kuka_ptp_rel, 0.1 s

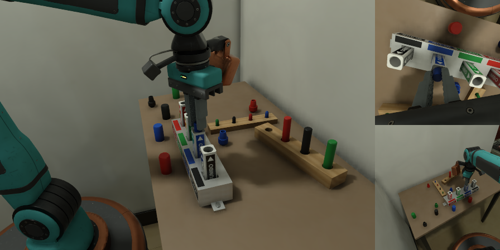R joints 28 -14 119 0 76 -46, 451 -211 130, 0 0 -100, -31 95 0, 16. Camera 266 -667 402, 29 82 -49, 92 -38 -9

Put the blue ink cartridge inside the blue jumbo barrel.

PTP_REL {A1 0.00, A2 -0.01, A3 0.11, A4 0.00, A5 -0.10, A6 0.00}
GRIP(14.0)
